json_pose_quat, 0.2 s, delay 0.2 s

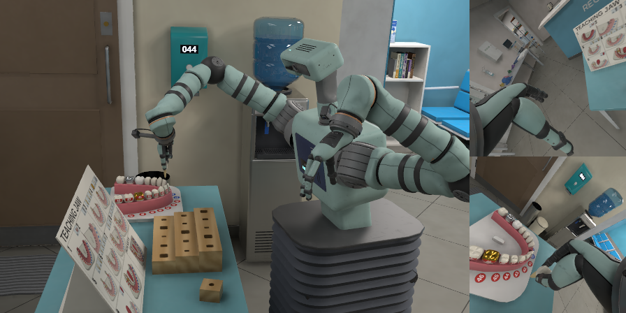R 512 -241 182, 1 1 -100, -42 -91 -2, 4, tips 13 27 104, 14 50 105, 6 38 53. L 318 449 360, 0 -1 -100, -86 -50 0, 81, tips 13 10 103, 18 -89 104, 3 -90 105. Base. Camera 770 1309 736, -29 -90 -32, -96 29 3
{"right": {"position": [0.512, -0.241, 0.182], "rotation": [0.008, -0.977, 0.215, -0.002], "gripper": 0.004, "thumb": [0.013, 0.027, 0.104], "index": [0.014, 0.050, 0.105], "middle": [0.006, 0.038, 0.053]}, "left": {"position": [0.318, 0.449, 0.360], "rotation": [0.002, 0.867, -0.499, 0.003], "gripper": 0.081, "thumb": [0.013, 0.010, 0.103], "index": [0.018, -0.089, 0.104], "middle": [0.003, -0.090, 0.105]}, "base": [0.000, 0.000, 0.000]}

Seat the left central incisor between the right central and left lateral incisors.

{"right": {"position": [0.494, -0.325, 0.159], "rotation": [0.000, -0.837, 0.547, -0.001], "gripper": 0.000, "thumb": [0.014, 0.038, 0.100], "index": [0.015, 0.038, 0.101], "middle": [0.006, 0.038, 0.052]}}
